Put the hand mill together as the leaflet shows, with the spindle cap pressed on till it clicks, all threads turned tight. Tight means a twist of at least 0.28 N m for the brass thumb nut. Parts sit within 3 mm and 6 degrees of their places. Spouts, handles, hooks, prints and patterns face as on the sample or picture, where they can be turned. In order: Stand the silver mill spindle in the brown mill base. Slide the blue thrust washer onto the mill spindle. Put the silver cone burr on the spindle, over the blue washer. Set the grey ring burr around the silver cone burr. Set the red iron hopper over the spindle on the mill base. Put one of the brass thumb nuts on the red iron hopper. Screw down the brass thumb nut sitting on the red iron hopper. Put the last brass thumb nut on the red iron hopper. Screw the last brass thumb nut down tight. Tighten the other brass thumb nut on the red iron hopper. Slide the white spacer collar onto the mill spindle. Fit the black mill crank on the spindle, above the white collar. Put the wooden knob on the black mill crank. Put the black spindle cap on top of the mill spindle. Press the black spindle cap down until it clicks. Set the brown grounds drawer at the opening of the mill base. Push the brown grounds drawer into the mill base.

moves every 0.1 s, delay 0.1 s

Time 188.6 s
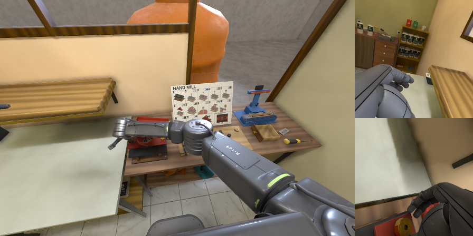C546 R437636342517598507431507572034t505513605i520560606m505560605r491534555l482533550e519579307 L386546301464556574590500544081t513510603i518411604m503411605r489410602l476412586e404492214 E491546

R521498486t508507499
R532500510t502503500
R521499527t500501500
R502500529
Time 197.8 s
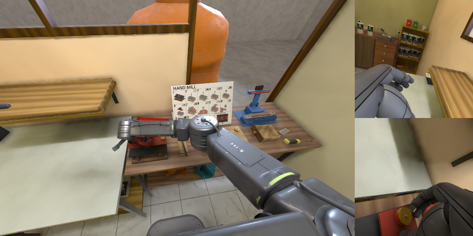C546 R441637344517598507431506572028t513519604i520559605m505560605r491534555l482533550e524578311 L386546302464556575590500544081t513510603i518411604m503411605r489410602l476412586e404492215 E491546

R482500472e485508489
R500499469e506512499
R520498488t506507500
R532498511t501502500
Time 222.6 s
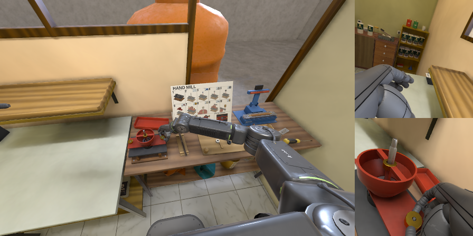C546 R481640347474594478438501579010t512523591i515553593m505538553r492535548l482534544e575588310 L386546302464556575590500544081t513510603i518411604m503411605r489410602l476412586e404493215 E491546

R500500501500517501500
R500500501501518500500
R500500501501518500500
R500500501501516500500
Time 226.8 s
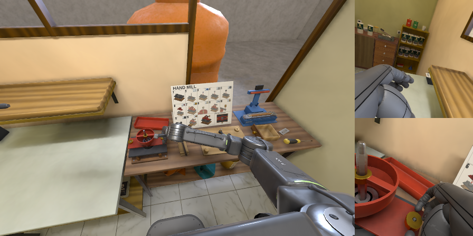C546 R482639347466594494488502599020t513517590i514561592m505537559r492535551l482534546e572597304 L386546302464556575590500544081t513510603i518411604m503411605r489410602l476412586e404493214 E491546

R519488500500504501500m500499504
R539495501501507502500
R557505501501511504500r500500501l501499502e547498481
R570512502502513504500e555497474
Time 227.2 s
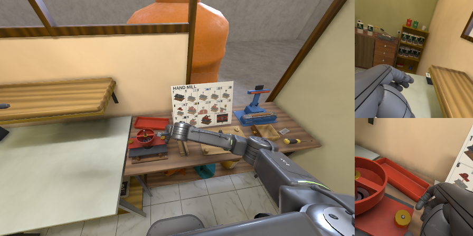C546 R488637347465594496492501600024t513514590i514565591m505536562r492534555l482533549e577597303 L386546302464556575590500544081t513510603i518411604m503411605r489410602l476412586e405492214 E491546

R575516502501514504500e557495469
R577518502501515504500e555493466
R578519502501515504500e552490464
R578519502502515504500e548487464
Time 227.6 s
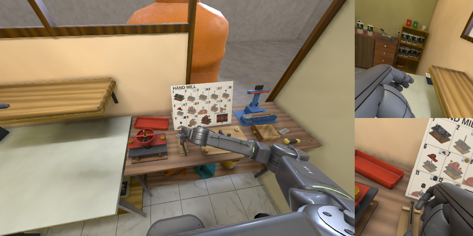C546 R510641349461592503508500600024t513513590i514565591m505536562r492534555l482532550e593596295 L386546302464556575590500544081t513510603i518411604m503411605r489410602l476412586e404493214 E491546

R578519502502515504500e544485464
R578519502502515504500e540483465
R578519502501516504500e535482467
R577519502501516504500e531481469
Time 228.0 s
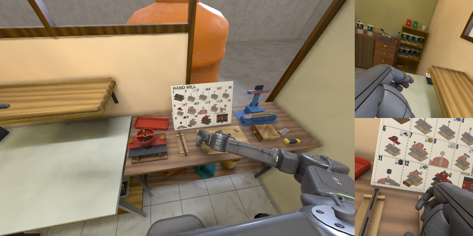C546 R534647350458590511523499597024t513513590i514565591m505536562r492534555l482532550e608591283 L386546302464556575590500544081t513510603i518411604m503411605r489410602l476412586e404493215 E491546

R575519502501515504500e526481472
R573518501502514504500e522482475
R563515501502512504500
R550512501501510502500
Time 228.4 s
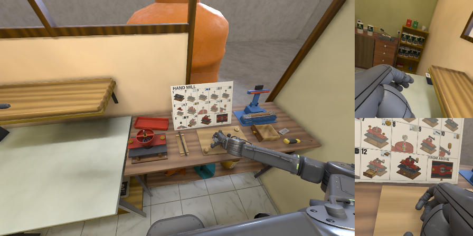C546 R557654351456588519539499592024t513513590i514565591m505536562r492534555l482532550e616586274 L386546302464556575590500544081t513510603i518411604m503411605r489410602l476412586e404493215 E491546

R532507500
R517504500500504500500
hold
hold
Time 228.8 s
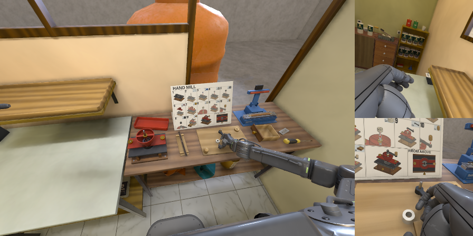C546 R567656352456587523545500589024t513513590i514565591m505536562r492534555l482532550e619583271 L386546302464556575590500544081t513510603i518411604m503411605r489410602l476412586e404493215 E491546

hold
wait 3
R498499499
hold
hold
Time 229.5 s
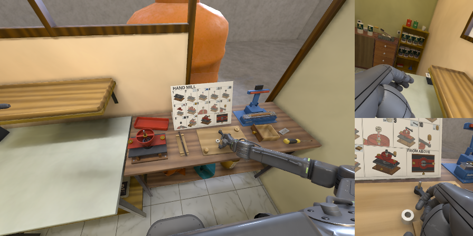C546 R567656352456587523546500589024t513513590i514565591m505536562r492534555l482532550e619583271 L386546302464556575590500544081t513510603i518411604m503411605r489410602l476412586e404493215 E491546

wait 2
R500501502
R500503506
R499508512500499501500
R499511517
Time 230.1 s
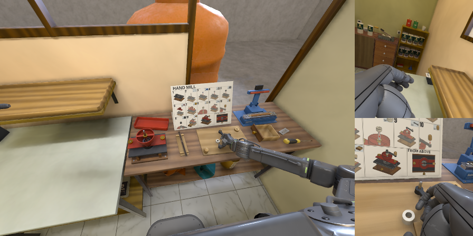C546 R567657352456587523546500589024t513513590i514565591m505536562r492534555l482532550e619583271 L386546302464556575590500544081t513510603i518411604m503411605r489410602l476412586e404493215 E491546

R499516517
R499518514
R500517508
R500513503
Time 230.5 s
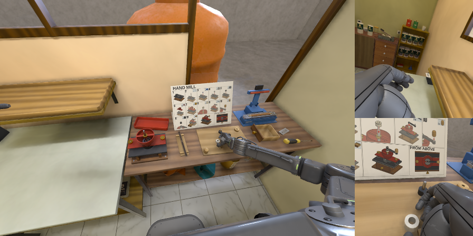C546 R567661357455586522545500589024t513513590i514565591m505536562r492534555l482532550e616587274 L386546302464556575590500544081t513510603i518411604m503411605r489410602l476412586e404493215 E491546

R500508500
R500504499
hold
hold
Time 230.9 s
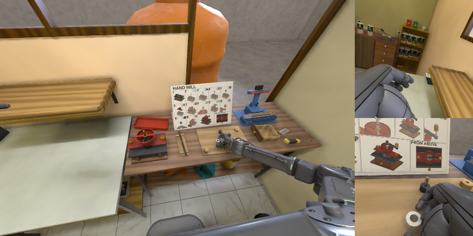C546 R567664358455586522545500589024t513513590i514565591m505536562r492534555l482532550e614590274 L386546302464556575590500544081t513510603i518411604m503411605r489410602l476412586e404493215 E491546

hold
Rt501502500i500497500
Rt501504500i500495500
Rt501504500
Rt500503500i500495500
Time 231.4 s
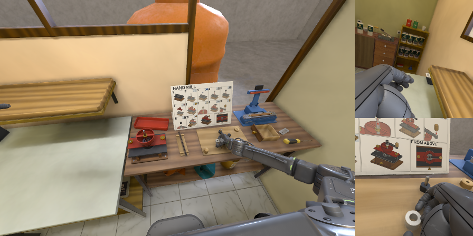C546 R567665358455586523545500589022t513515590i514562591m505536562r492534555l482532550e614590274 L386546302464556575590500544081t513510603i518411604m503411605r489410602l476412586e404493215 E491546

Rt500502500i500495500
Rt500502500i500495500
Rt501503500i501495500
Rt501504500i501495500
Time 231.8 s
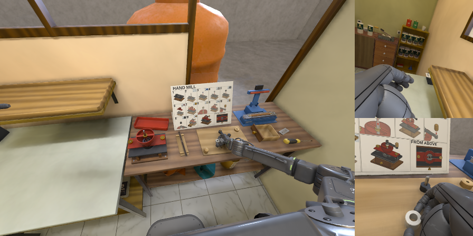C546 R567665358455586523545500589015t514519590i514556592m505536562r492534555l482532550e614590274 L386546302464556575590500544081t513510603i518411604m503411605r489410602l476412586e404493215 E491546

Rt501504500i501495500
Rt500501500i500499500
Rt500502499i500498498m500500499r500500499l500500499
Rt500503498i501496497m500500497r500500497l500500498
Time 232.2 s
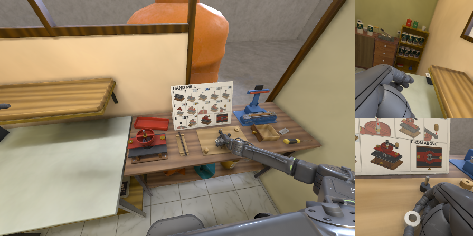C546 R567665358455586523545500589011t514521591i515553592m505536562r492534555l482532550e614590274 L386546302464556575590500544081t513510603i518411604m503411605r489410602l476412586e404493215 E491546

hold
Rt500504499i501495499m500500497l501500498
Rt500503499m500500497r500500498l501500498
Rr500500498
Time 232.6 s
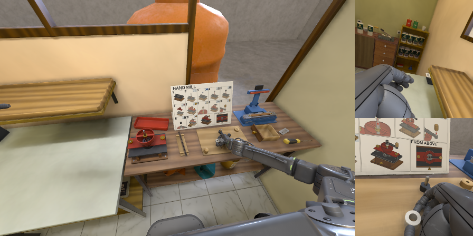C546 R567665358455586523545500589010t514522590i515553591m505536559r492534553l482532548e614590274 L386546302464556575590500544081t513510603i518411604m503411605r489410602l476412586e404493215 E491546

Rm500500497r500500498l500500498
hold
Ri500494497m500500498r500501498
R500498499
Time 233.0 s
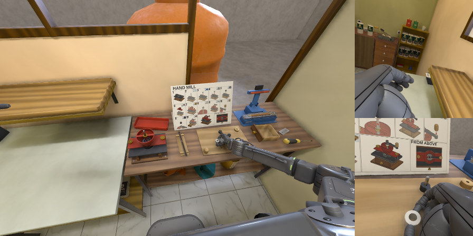C546 R567665358455586523545500589009t515523591i515553592m505537556r492534551l483533546e614590274 L386546302464556575590500544081t513510603i518411604m503411605r489410602l476412586e404493215 E491546

R499492499
R495484499500499500500m500501499r499501499l500501499
R481475497500496500500
R465468495500492500500
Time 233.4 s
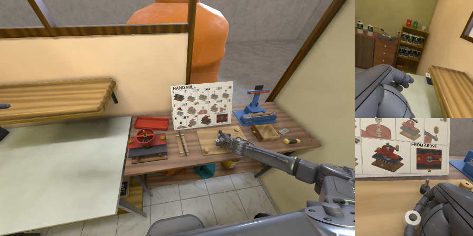C546 R566662358455586522544500590010t515523591i515553592m505537555r492535549l482533545e615589274 L386546302464556575590500544081t513510603i518411604m503411605r489410602l476412586e404493215 E491546

R449466493500488500500e498492513
R438466492500485500500e493496517
R433467491500484500500e489500520
R430467490500483500500e485503522
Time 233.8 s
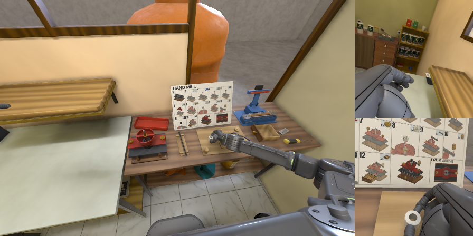C546 R551652357453587517534500594010t515523591i515553592m505538554r491535549l482533545e615587277 L386546302464556575590500544081t513510603i518411604m503411605r489410602l476412586e404493215 E491546

R430467490500483500500e482504524
R430467490500483501500e479505526
R430468490500483501500e475505528
R430468490500483501500e472505530
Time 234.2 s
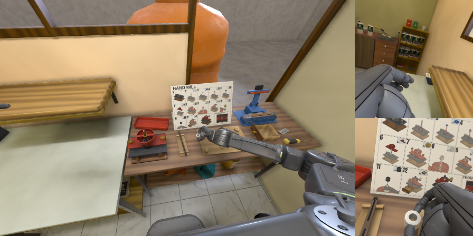C546 R529642353451587508517500599010t515523591i515553592m505538554r491535549l482533545e609588284 L386546302464556575590500544081t513510603i518411604m503411605r489410602l476412586e404492215 E491546

R430468490500483500500e468504532
R430467490500483500500e464503533
R430467490500483500500e461500534
R430467490500483500500
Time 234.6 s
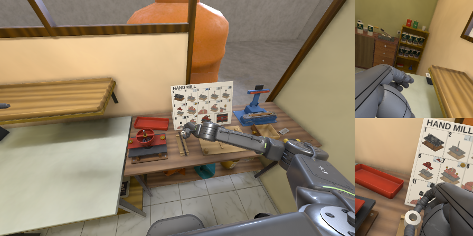C546 R508633350450587499499500600010t515523591i515553592m505538554r491535549l482533545e600589294 L386546302464556575590500544081t513510603i518411604m503411605r489410602l476412586e404492215 E491546

R430467490500483501500
R430467490500483501500
R430467490500483501500
R430468490501484500500e446488529
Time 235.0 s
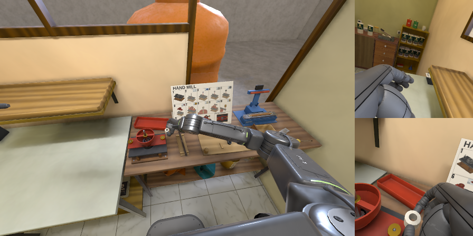C546 R486623347451586490481500598010t515523591i515553592m505538554r491535549l482533545e587589304 L386546302464556575590500544081t513510603i518411604m503411605r489410602l476412586e404492215 E491546

R432470490501484500500
R437475491501485500500
R452488493500489500500
R469501495500493501500
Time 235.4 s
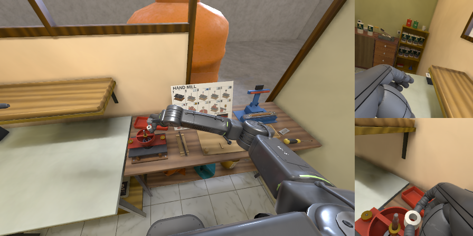C546 R465614345453587482464500593010t515523591i515553592m505538554r491535549l482533545e570585312 L386546301464556575590500544081t513510603i518411604m503411605r489410602l476412586e404492214 E491546

R485507497
hold
hold
hold
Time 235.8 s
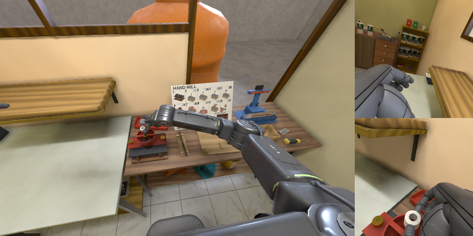C546 R459616344454586480460500592010t515523591i515553592m505538554r491535549l482533545e563586313 L386546301464556575590500544081t513510603i518411604m503411605r489410602l476412586e404492214 E491546

hold
Rt498502499i501494497l500501499
hold
R502499499
R503499499
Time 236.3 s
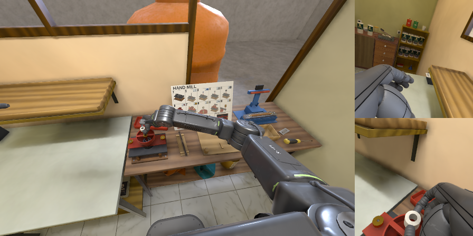C546 R459616344453586480460500592010t514523591i515553592m505538554r491535549l482534544e563586313 L386546301464556575590500544081t513510603i518411604m503411605r489410602l476412586e404492214 E491546

hold
hold
hold
hold
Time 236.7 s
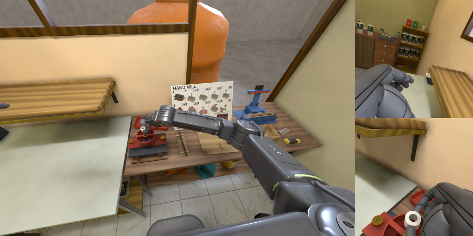C546 R460616344453586480460500592010t513523591i515553592m505538554r491535549l482534544e563586313 L386546301464556575590500544081t513510603i518411604m503411605r489410602l476412586e404492214 E491546

hold
R502500499500499499500
R503502500
R503504500
R502506500t501502499
R501507499
R501507499
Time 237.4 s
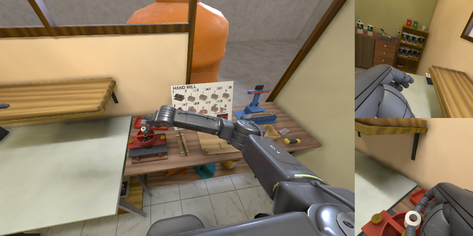C546 R460617344454587480460500592010t513523591i515553592m505538554r491535549l482534544e564586313 L386546301464556575590500544081t513510603i518411604m503411605r489410602l476412586e404492214 E491546

R501507499
R501507499
R501507499
R501505499
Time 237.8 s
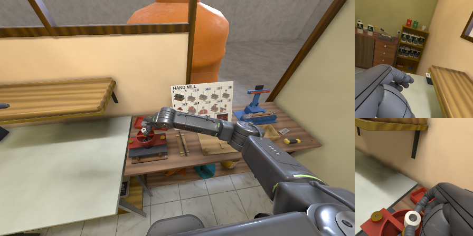C546 R460619344454587480460500592010t514523591i515553592m505538554r491535549l482534544e564587312 L386546301464556575590500544081t513510603i518411604m503411605r489410602l476412586e404492214 E491546

R501503499
hold
hold
hold
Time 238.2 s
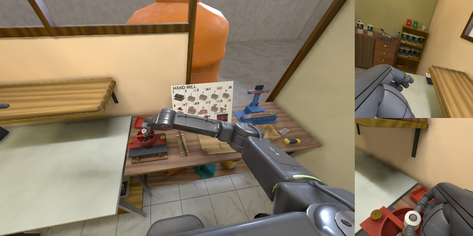C546 R460621344454587480460500592010t514523591i515553592m505538554r491535549l482534544e563588312 L386546301464556575590500544081t513510603i518411604m503411605r489410602l476412586e404492214 E491546

R501505499
R501510499
R501514499
R501515499
R501511499
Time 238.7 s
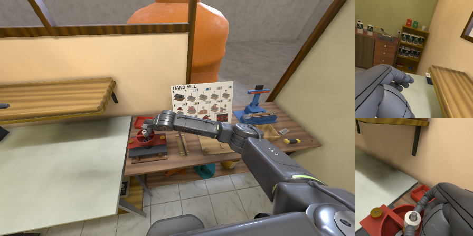C546 R460623344454587480460500591010t514523591i515553592m505538554r491535549l482534544e563589311 L386546301464556575590500544081t513510603i518411604m503411605r489410602l476412586e404492214 E491546

hold
hold
hold
hold
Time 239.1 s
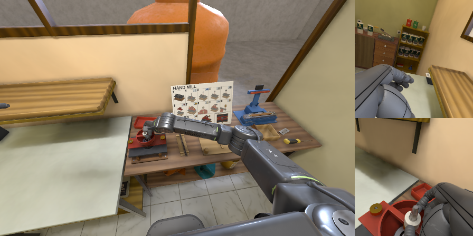C546 R460626344454587480460500592010t514523591i515553592m505538554r491535549l482534544e563590311 L386546301464556575590500544081t513510603i518411604m503411605r489410602l476412586e404492214 E491546

Rt500501499i501497499
R501498499t499500500i500499500
Rt500499500i500501500
Rt500498500i500502500
Rt500497500i500502500
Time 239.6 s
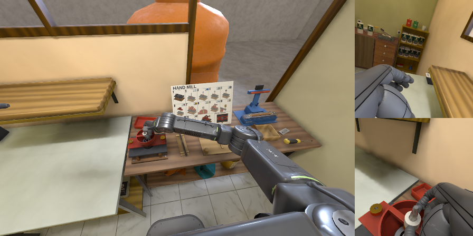C546 R460626344454587480460500592012t514522591i515555592m505538554r491535549l482534544e563590311 L386546301464556575590500544081t513510603i518411604m503411605r489410602l476412586e404492214 E491546

Rt500497500i500503500
Rt500495499i499506499m500499503r500500502l500499502
Rt500497499m500500505r500500503l500499503
Rt500499500m500499506r500500503
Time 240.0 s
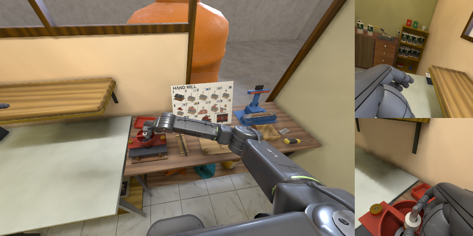C546 R460626344454587480460500592019t514517590i514560592m505537557r491535550l482534545e563590311 L386546301464556575590500544081t513510603i518411604m503411605r489410602l476412586e404492214 E491546

R501498499m500500505r500500503
R501493499l500500501e501493503
R503485499m500500502l500500501
R514475499r500500502l501500501
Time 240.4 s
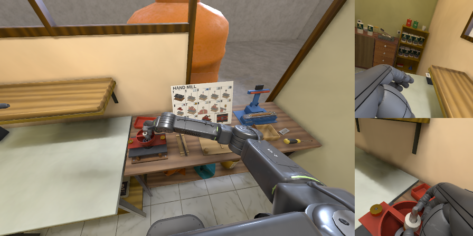C546 R460625344454587480460500592019t514517591i514561591m505537562r491535553l481533547e563590311 L386546301464556575590500544081t513510603i518411604m503411605r489410602l476412586e404493214 E491546

R527468500499500500500l501500501
R542467500l501500501
R550471500r500499501l500500501
R546479499l500500501
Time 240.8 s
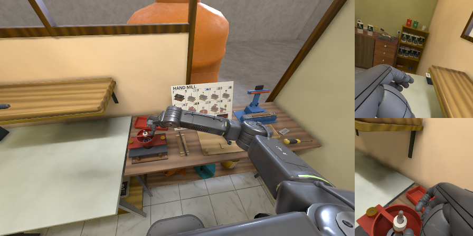C546 R468616344454587480460501592019t514517591i514561591m505536562r491535554l482533548e569586312 L386546301464556575590500544081t513510603i518411604m503411605r489410602l476412586e404493214 E491546

R536485499l500500501
R522491499
hold
hold
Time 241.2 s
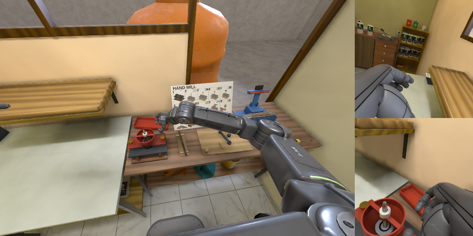C546 R479612344454586479460501592019t514517591i514561591m505536562r491534555l482533549e581582310 L386546302464556575590500544081t513510603i518411604m503411605r489410602l476412586e404493215 E491546

hold
hold
hold
B500497503
B498487511
